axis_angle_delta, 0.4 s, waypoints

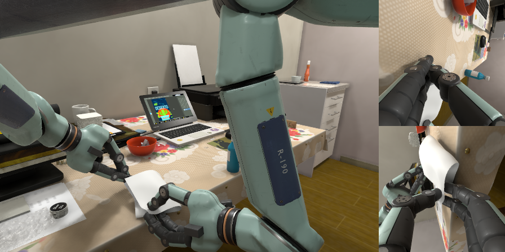R 571 29 30, 96 6 -26, -27 13 -95, 0, tips 0 -11 175, 15 9 177, -15 9 177. L 733 -20 70, -2 -76 -64, -4 -64 77, 0, tips 0 -25 174, 15 -28 192, -15 -27 191. Camera 238 325 362, 60 -75 -29, -78 -63 1

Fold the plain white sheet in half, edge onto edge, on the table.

right position: 0.0 0.0 0.0; thumb: 0.0 0.0 0.0; index: 0.0 0.0 0.0; middle: 0.0 -0.1 0.0
left position: -0.6 -1.8 -1.9; rotation: 0.00 -0.75 -0.66 7.5; thumb: 0.0 -1.8 -1.7; index: 0.0 1.3 -0.2; middle: 0.0 0.7 0.0
